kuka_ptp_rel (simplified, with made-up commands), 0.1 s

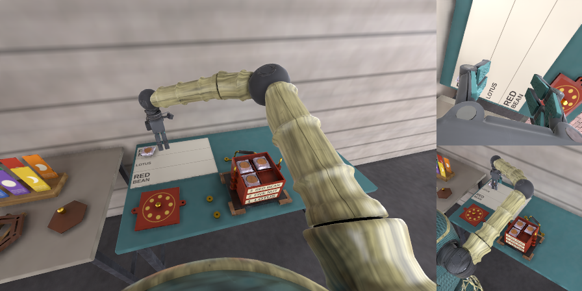R joints 105 6 66 75 111 74 -41, 817 154 149, -1 -1 -100, -97 -23 1, 78. Torso joints 618. Base. Head -10 41. Camera 133 -15 694, 74 -13 -66, -17 -98 0

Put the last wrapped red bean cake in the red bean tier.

PTP_REL {A1 -1.41, A2 -2.82, A3 -0.24, A4 -4.93, A5 0.60, A6 0.62, A7 1.88}
